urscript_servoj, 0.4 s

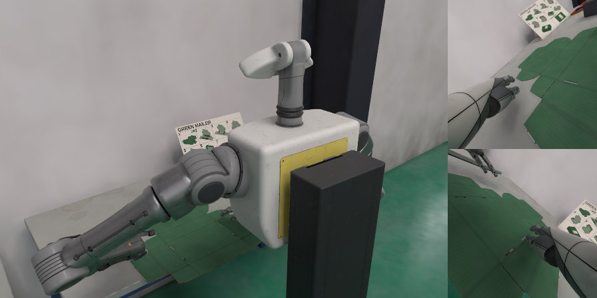R joints 10 43 -60 123 -2 -62 56, 447 -135 830, 4 4 -100, 93 36 5, 39, tips 30 105 101, 28 155 104, 5 165 110, -19 157 105. L joints 19 64 -62 112 5 -37 68, 538 296 839, 9 -5 -99, -96 27 -10, 40, tips 30 -104 101, 28 -155 104, 5 -166 110, -19 -157 105. Torso joints 834. Base. Camera -629 612 1726, 79 -48 -39, -53 -84 -3
servoj([0.1807, 0.7477, -1.0531, 2.1512, -0.0395, -1.0824, 0.9694]) # right
rq_move(159) # right
set_thumb([0.030, 0.105, 0.101]) # right
set_index([0.028, 0.155, 0.104]) # right
set_middle([0.005, 0.165, 0.110]) # right
set_ring([-0.019, 0.157, 0.105]) # right
servoj([0.3279, 1.1115, -1.0790, 1.9522, 0.0861, -0.6481, 1.1900]) # left
rq_move(157) # left
set_thumb([0.030, -0.104, 0.101]) # left
set_index([0.028, -0.155, 0.104]) # left
set_middle([0.005, -0.166, 0.110]) # left
set_ring([-0.019, -0.157, 0.105]) # left
set_torso([0.834])
set_base([0.000, 0.000, 0.0000])

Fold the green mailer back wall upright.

servoj([-0.0073, 0.7300, -1.1557, 2.1170, -0.3238, -0.7760, 0.8760]) # right
servoj([0.2852, 1.0334, -1.0084, 1.5949, -0.0339, -0.0623, 1.0086]) # left
set_thumb([0.030, -0.105, 0.101]) # left
set_base([0.000, 0.000, -0.0001])
